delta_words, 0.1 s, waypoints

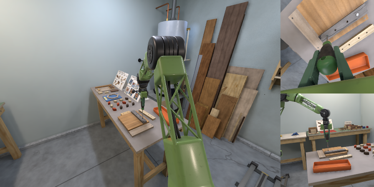R 22 469 872, 0 100 0, -22 0 98, 33. Base. Camera 670, 0 38 92, 100 0 0

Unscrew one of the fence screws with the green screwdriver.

R down 1 ccw 28 close 9 B500500500
